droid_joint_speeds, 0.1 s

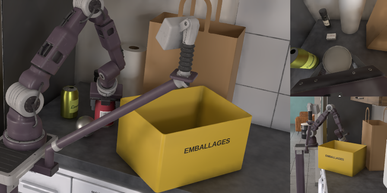R joints 27 34 -4 121 91 32 -138, 509 -83 61, 56 25 -79, 40 -92 0, 75. Camera -985 -723 844, 87 28 -41, 35 -93 10

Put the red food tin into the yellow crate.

[-0.02, -0.07, 0.00, -0.01, -0.10, -0.01, 0.13, 0.41]
